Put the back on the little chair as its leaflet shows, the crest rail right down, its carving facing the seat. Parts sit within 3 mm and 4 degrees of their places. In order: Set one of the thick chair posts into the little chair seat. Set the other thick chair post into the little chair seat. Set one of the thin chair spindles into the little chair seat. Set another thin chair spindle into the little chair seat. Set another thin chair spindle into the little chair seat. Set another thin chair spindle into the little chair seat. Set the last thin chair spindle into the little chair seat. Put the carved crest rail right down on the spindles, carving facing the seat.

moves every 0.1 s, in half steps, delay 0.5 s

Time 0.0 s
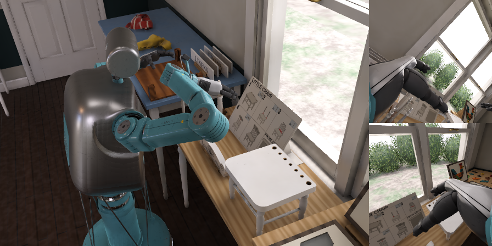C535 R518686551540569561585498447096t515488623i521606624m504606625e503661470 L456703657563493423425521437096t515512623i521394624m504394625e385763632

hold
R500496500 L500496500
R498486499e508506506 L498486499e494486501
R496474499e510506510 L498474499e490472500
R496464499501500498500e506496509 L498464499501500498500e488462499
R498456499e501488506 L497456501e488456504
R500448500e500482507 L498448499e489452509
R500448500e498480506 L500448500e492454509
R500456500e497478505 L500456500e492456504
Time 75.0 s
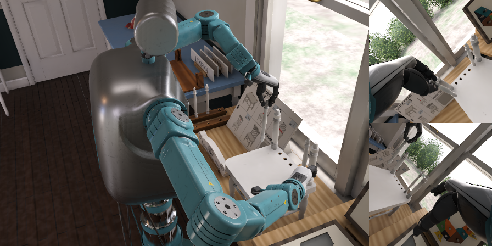C535 R571712450527591533557458571096t515488623i521606624m504606625e503646369 L561691533500600500403500478007t514465624i524444626m506443625e511639596

L559520475
L546518490
L528512498
L512506501
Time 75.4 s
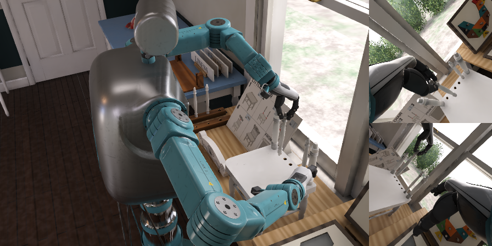C535 R571712449527591533557458571096t515488623i521606624m504606625e503647369 L575694516500600500401500485007t515465624i524444626m506443625e519641579

hold
L501500503
hold
hold
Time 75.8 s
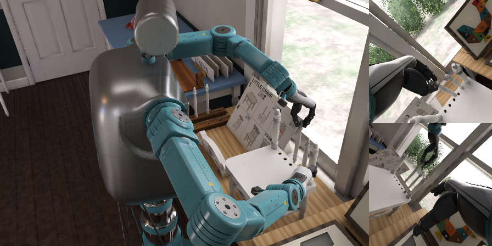C535 R571712450527591533557458571096t515488623i521606624m504606625e503647369 L585698512500600500401500485007t515465624i524444626m506443625e521644571

hold
L500504500
L500508500
L500510500498500499500
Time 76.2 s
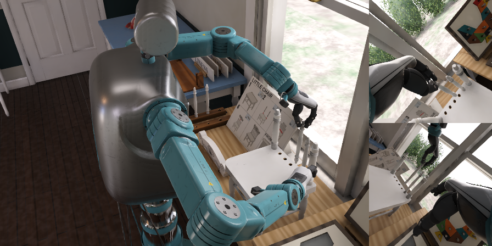C535 R571712450527591533557458571096t515488623i521606624m504606625e503647369 L586698512500600500401500485007t515465624i524444626m506443625e521644571

L500510500
L500510500498500499500
L500510500498500499500
L500510500497500498500
L499510502
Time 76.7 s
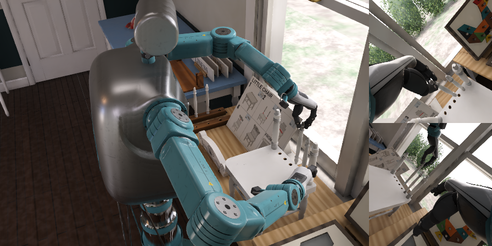C535 R571712450527591533557458571096t515488623i521606624m504606625e503647369 L586699512501600499401501485007t515465624i524444626m506443625e521645571

L501510503
L502510501498500499500
L500510500
L500510500
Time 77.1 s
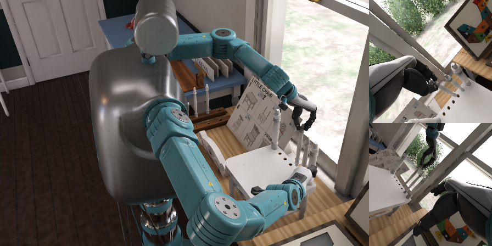C535 R571712450527591533557458571096t515488623i521606624m504606625e503647369 L586701512502600498401501485007t515465624i524444626m506443625e521647572

L500510500
L500512500
L500512500
L500510500
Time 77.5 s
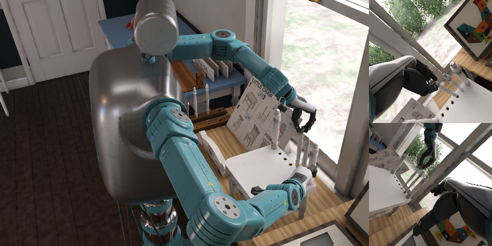C535 R571712450527591533557458571096t515488623i521606624m504606625e503647369 L586704512503600497401502485007t515465624i524444626m506443625e521648572

L500510500
L500510500
L500510500e501498498
L500510500
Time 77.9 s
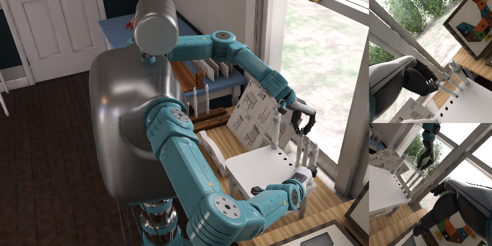C535 R571712450527591533557458571096t515488623i521606624m504606625e503647369 L586706512502600497401502485007t515465624i524444626m506443625e521650572

L500510500
L500510500
L500506500
hold
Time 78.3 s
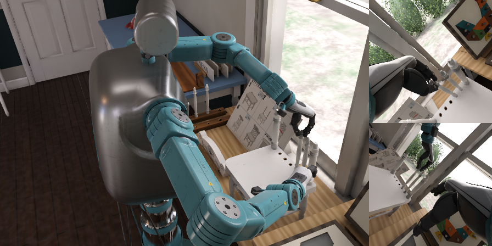C535 R571712450527591533557458571096t515488623i521606624m504606625e503647369 L586708512502600497401502485007t515465624i524444626m506443625e521650572

Lt502483494i498513495m500506497
hold
Lt501487496i498509496m500504498
Lt500496499i498503499m500502500
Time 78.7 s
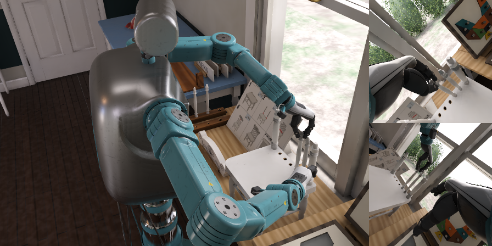C535 R571712450527591533557458571096t515488623i521606624m504606625e503647369 L586710512503600497401502485007t515465624i524444626m506443625e521651572

L500502500t500501500i499499500m499500500
Lt500501500i499498500m500499500
L500500500t501502500i499498500m500498500
Lt501502500i499497500m500497500
L500494500t501505500i500493500m500494500
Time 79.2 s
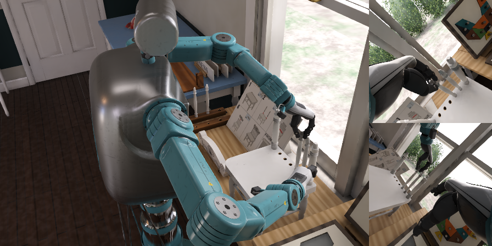C535 R571712450527591533557458571096t515488623i521606624m504606625e503647369 L586710512503600497401502485007t514465624i525444626m507443625e521651572

L500478500t501510500i500487499m500489500
L499458502t500508500
L497436505i500494500
L493424514
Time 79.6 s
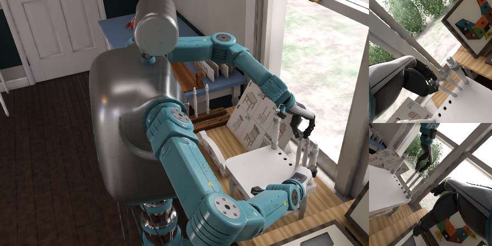C535 R571712450527591533557458571096t515488623i521606624m504606625e503647369 L586710512502600497401502485012t514468625i524441626m506441625e521651572

L478432546501496498500m500499500e487456547
L462450581501490496500e475464580
L449472603503484488500e461480599
L444492610506482480500e452496598
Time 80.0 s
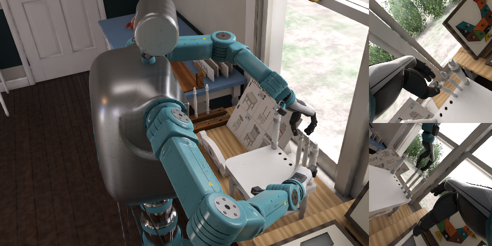C535 R571712450527591533557458571096t515488623i521606624m504606625e503647369 L586703512503600497401502485031t515477625i523430625m506431625e521647573

L442504610508478474500e448504590
L442512610510476471500e445510581
L442516610512474472500e445516574
L443516609512472472500e445518562
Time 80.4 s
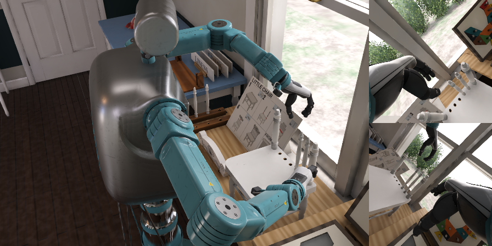C535 R571712449527591533557458571096t515488623i521606624m504606625e503647369 L580690524506600497402505480033t515478625i524429626m506429625e516640588

L444516607513470477500e446518558
L446516608510470485500e443516551
L447520609507470493500e437514549
L447520609504468498500e434510547
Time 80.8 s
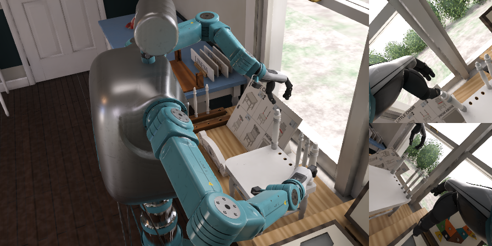C535 R571712450527591533557458571096t515488623i521606624m504606625e503646369 L568691548526596506410526466033t515478625i524429626m506429625e504642606

L447520609502468501500e429508544
L450522609502468501500e427508540
L450522609502468501500e426506534
L450522609502466501500e426506530
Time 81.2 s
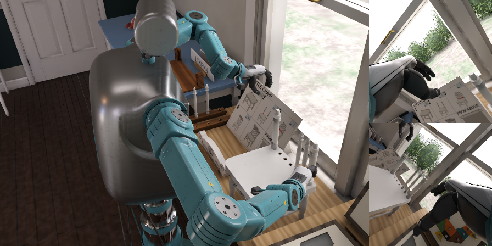C535 R571713450527591533557458571096t515488623i521606624m504606625e503647369 L557694572537591520424542451033t515478625i524429626m506429625e491645618

L448526608501468503500e428504524
L449528606499468502500e429502519
L451528607498468503500e432502514
L451528607494470505500e433500510
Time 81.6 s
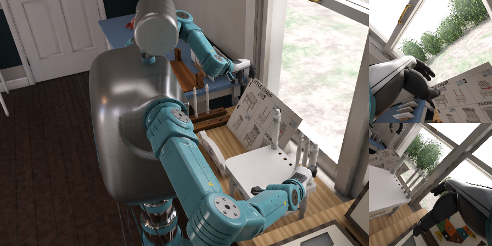C535 R571712450527591533557458571096t515488623i521606624m504606625e503647369 L546698596532590529437543435033t515478625i524429626m506429625e475647627

L452530610485472507500e429496508
L452530610479472510500
L452532610473474511500
L452534610469476510500
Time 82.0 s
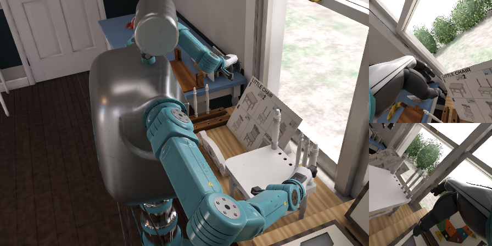C535 R571712450527591533557458571096t515488623i521606624m504606625e503646369 L534704619523591535454541422033t515478625i524429626m506429625e459647631

L453542608470478509500
L454552602471478507500
L460566594478480504500
L464578582484484501500
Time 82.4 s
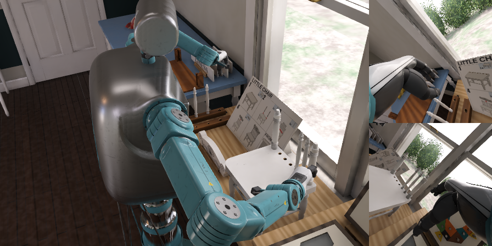C535 R571712450527591533557458571096t515488623i521606624m504606625e503647369 L523710642510596527470529409033t515478625i524429626m506429625e445646632

L472590558492490502500
L484596535e544520499
L493590514e547522498
L499576502
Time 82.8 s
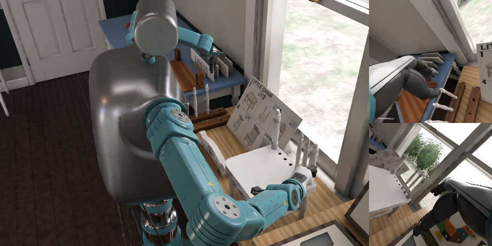C535 R571712450527591533557458571096t515488623i521606624m504606625e503647369 L513721664501600505485506401033t515478625i524429626m506429625e441647632

L501556498
L501536498
L500524500
L498518499
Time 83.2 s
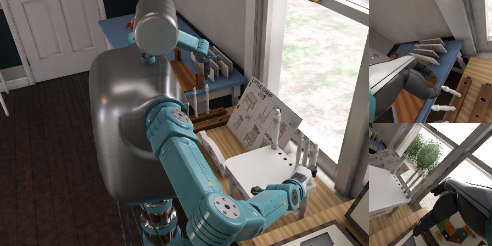C535 R571712450527591533557458571096t515488623i521606624m504606625e503646369 L508740675500600499491499400033t515478625i524429626m506429625e449651632

L500510500
hold
hold
hold
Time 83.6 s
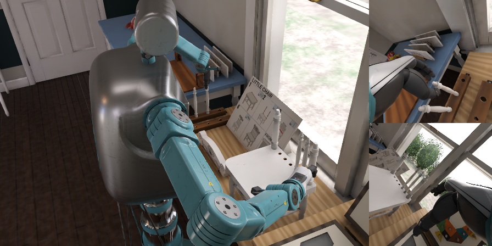C535 R571712450527591533557458571096t515488623i521606624m504606625e503647369 L508751675500600500491500400033t515478625i524429626m506429625e454655631

L501498498
L501498496
hold
hold
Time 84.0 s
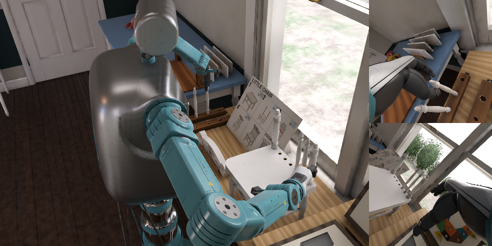C535 R571712450527591533557458571096t515488623i521606624m504606625e503647369 L508753675500600500491500400033t515478625i524429626m506429625e455656631

hold
Lt500494500i500506500m500505500
hold
Lt500494500i500506500m500505500
Lt500495500i500506500m500505500
Lt500495500i500506500m500505500
Lt500496500i500507500m500505500
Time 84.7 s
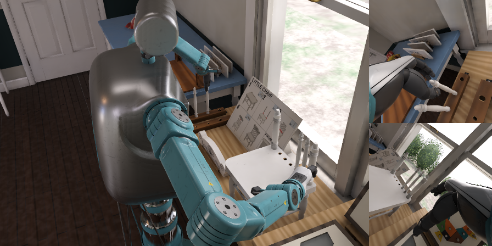C535 R571712450527591533557458571096t515488623i521606624m504606625e503647369 L508752675500600500491500400033t515477625i524429626m506429625e455655631

Lt500495500i500507500m500505500
Lt500495500i500507500m500505500
Lt500500499i500502499m500505500
Lt501495498i499504498m500501499
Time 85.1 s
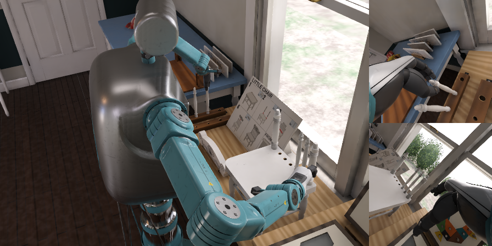C535 R571712450527591533557458571096t515488623i521606624m504606625e503647369 L508752675500600500491500400018t515470625i524438626m506436625e455655631

Lt502487496i499506497m500504497
Lt502481494i498509497m500505497
Lt501485496i498507498
hold
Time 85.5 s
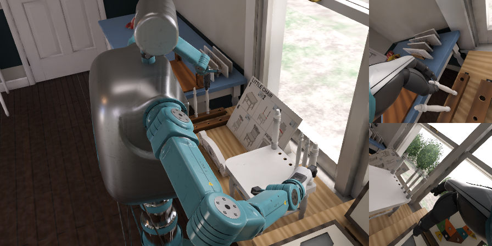C535 R571712450527591533557458571096t515488623i521606624m504606625e503647369 L508752675500600500491500400009t515467625i524444627m506441626e455655631

Li498508497
Lt502486495
hold
L500490500
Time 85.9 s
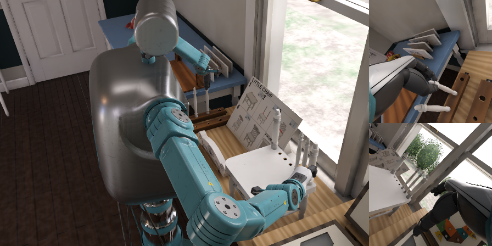C535 R571712450527591533557458571096t515488623i521606624m504606625e503647369 L508752675500600500491500400007t515466624i524445626m507442625e455655631

L500474500t502485495m499507497
L500452500i498508497
L501432498
L503414495t502484495
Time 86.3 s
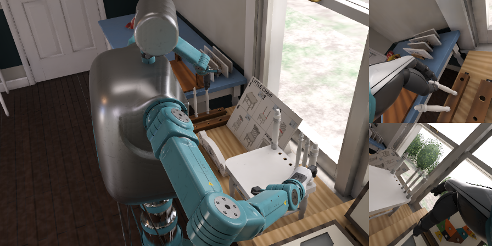C535 R571712450527591533557458571096t515488623i521606624m504606625e503647369 L508753675500600500491500400007t515465624i524445626m507442625e455655631

L506402487t502483494i498509496m500507496
L512398472500504500500t503482494i498510496m500508496
L522404454500510500500
L530414438500516500500
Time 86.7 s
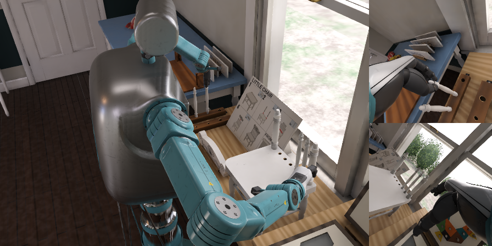C535 R571712450527591533557458571096t515488623i521606624m504606625e503647369 L508745675500600500491500400007t515465624i524445626m506442625e449652632

L537426424499520502500
L541440414499522502500
L545450410499524502500
L547460406497526501500
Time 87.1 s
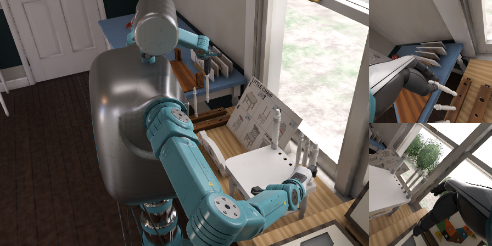C535 R571712450527591533557458571096t515488623i521606624m504606625e503647369 L510724671500600501489501401006t515465624i524445625m506442625e440646632

L548466402498528499500e533488505
L548468402500530500500
L548468402500530500500
L544472400499532502500
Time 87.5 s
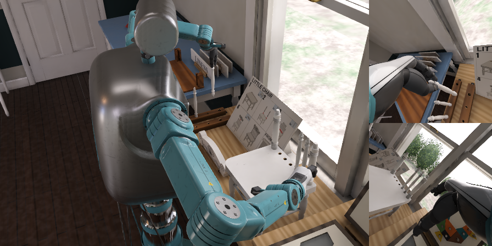C535 R571712450527591533557458571096t515488623i521606624m504606625e503647369 L518709654500600501474501403006t515465624i525445625m506442625e440645632

L544474400497532501500
L544476400498532499500
L544478397500534500500
L542480396500534500500e568482486
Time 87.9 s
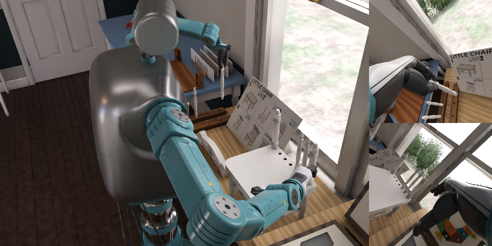C535 R571712450527591533557458571096t515488623i521606624m504606625e503647369 L527702636501600501457501410006t515465624i525445625m506442625e445643632

L541482397499534502500e570480482
L539484396497532501500e571484478
L538488395498532499500e574488473
L536490394500532500500e576488467
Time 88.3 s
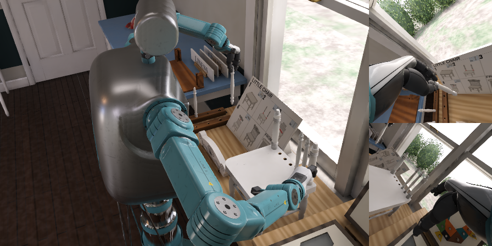C535 R571712450527591533557458571096t515488623i521606624m504606625e503647369 L538696611501600500434501425006t515465624i525445625m506442625e460641631

L536492394500530500500e576490460
L536494391498528499500e575492454
L533498392498528499500e573494450
L531500391498526499500e572496445
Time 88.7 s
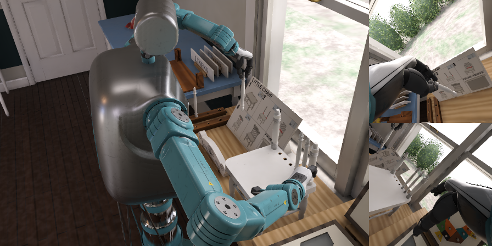C535 R571712450527591533557458571096t515488623i521606624m504606625e503647369 L546692589500600500418500443006t515465624i525445625m506442625e476637626

L533502392500524500500e569498438
L535504393500522500500e567502430
L538504395498520499500e562504426
L546508398498516499500e557506423
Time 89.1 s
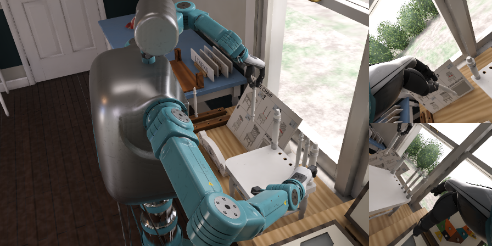C535 R571712450527591533557458571096t515488623i521606624m504606625e503646369 L554691566500600500407500463006t515465624i525445625m506442625e492635616

L556514407498510499500e554510418
L563518422
L564520445
L559520467
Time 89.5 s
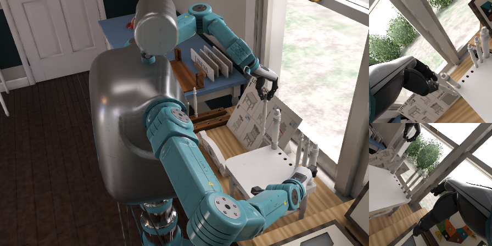C535 R571712449527591533557458571096t515488623i521606624m504606625e503646369 L561691542500600500402500479006t515465624i525445625m506442625e507635601

L546518486
L529510496
L513504502
hold
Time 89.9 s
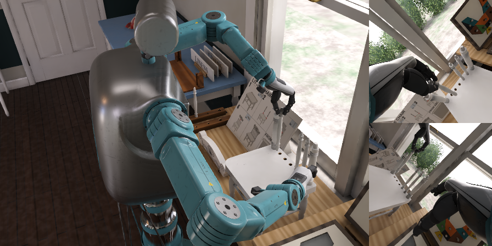C535 R571713449527591533557458571096t515488623i521606624m504606625e503647369 L573695524500600500401499486006t515465624i525445625m506442625e517638584

hold
hold
L500504500
L500508500
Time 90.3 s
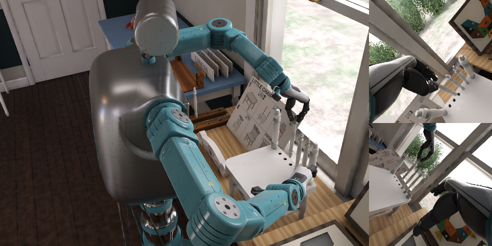C535 R571712450527591533557458571096t515488623i521606624m504606625e503647369 L581697520500600500401500485006t515465624i525445625m506442625e519640580

L500510500
L501510498
L499510497
L498510499
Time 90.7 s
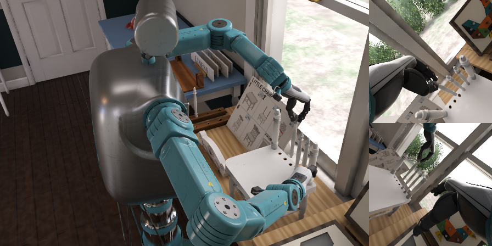C535 R571712450527591533557458571096t515488623i521606624m504606625e503647369 L582698521500600500401500485006t515465624i525445625m506442625e519641580

L500510500
L500510500
L500512500
L500512500
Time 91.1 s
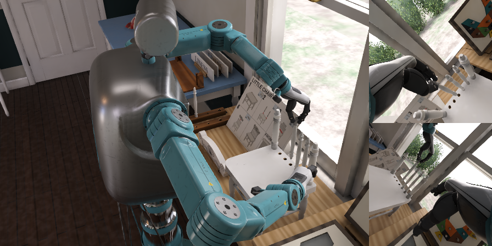C535 R571712450527591533557458571096t515488623i521606624m504606625e503647369 L582700520500600500401500485006t515465624i525445625m506442625e519642579

L501510498
L501510498
L500510500
L500510500
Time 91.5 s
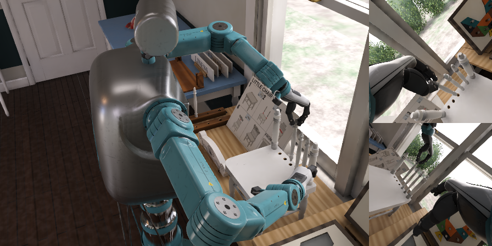C535 R571712450527591533557458571096t515488623i521606624m504606625e503647369 L582702520500600500401500485006t515465624i525445625m506442625e519643579

L500512500
L498512499e499500502
L498510499e499498502
L500508500
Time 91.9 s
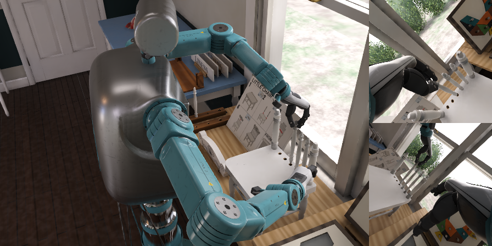C535 R571712450527591533557458571096t515488623i521606624m504606625e503647369 L582704520500600500401500485006t515465624i525445625m506442625e519644579

L500510500
L500512500
L500512500
L500510500
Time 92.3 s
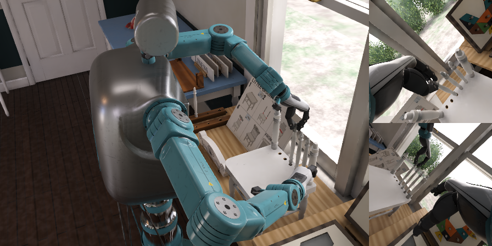C535 R571712450527591533557458571096t515488623i521606624m504606625e503647369 L582707520500600499401500485006t515465624i525445625m506442625e519645579

L500508500
hold
hold
L500504500500500500500t502486495i498507497m499506497
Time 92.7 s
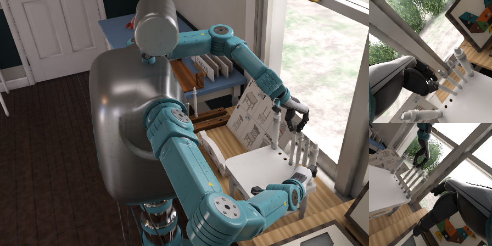C535 R571712450527591533557458571096t515488623i521606624m504606625e503647369 L582709520500600500401500485006t515465624i525445625m506442625e519647579

L500502500t501495499i499502499m500502499
Lt500501500i500499500m500499500
L499500502i500499500
Lt500502500i500498500m500498500
L500496500t500502500i500498500m500498500
L500478500t500505500i500493500m500494500
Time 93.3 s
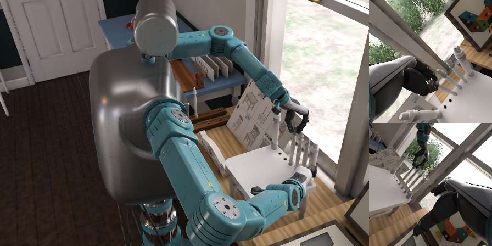C535 R571712450527591533557458571096t515488623i521606624m504606625e503647369 L582710520501600499401501485008t515465624i525444625m506441625e519647578

L500458500t500510500i500486500m500489500
L499436504i499488500m500491500
L494424513e493454517
L476432542501496498500t501502500e481454545
L457450570502492494500e468466572
